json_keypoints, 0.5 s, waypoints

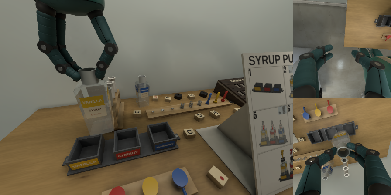R 405 39 235, 1 4 -100, 17 98 4, 22, tips 0 -19 145, 12 19 146, -12 21 146. L 277 423 362, 0 0 -100, 0 -100 0, 47, tips 0 33 146, 12 -32 147, -12 -32 147. Base. Head -14 30. Camera 195 -22 285, 84 -21 -50, -25 -97 0
{"right": {"points": [404.8, 34.2, 355.4, 401.8, 18.4, 234.6, 409.0, 60.0, 236.4], "thumb": [0.0, -19.3, 145.2], "index": [11.5, 19.2, 145.9], "middle": [-11.5, 20.9, 145.9]}, "left": {"points": [276.8, 423.2, 481.8, 276.8, 389.5, 361.7, 276.9, 456.9, 361.8], "thumb": [0.0, 32.9, 145.6], "index": [11.5, -31.6, 146.7], "middle": [-11.5, -31.6, 146.7]}, "base": [0.0, 0.0, 0.000], "head": [-0.248, 0.522]}

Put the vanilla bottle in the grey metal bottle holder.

{"right": {"points": [381.9, 85.0, 323.0, 379.8, 76.6, 202.5, 385.8, 103.6, 203.7], "thumb": [0.0, -4.7, 139.9], "index": [11.5, 6.8, 141.3], "middle": [-11.5, 8.9, 142.0]}, "left": {"points": [277.0, 423.3, 481.6, 276.9, 389.3, 361.7, 277.0, 457.1, 361.6], "thumb": [0.0, 33.3, 145.9], "index": [11.5, -32.0, 146.8], "middle": [-11.5, -32.0, 146.8]}, "base": [-0.2, 0.0, 0.000], "head": [-0.249, 0.522]}
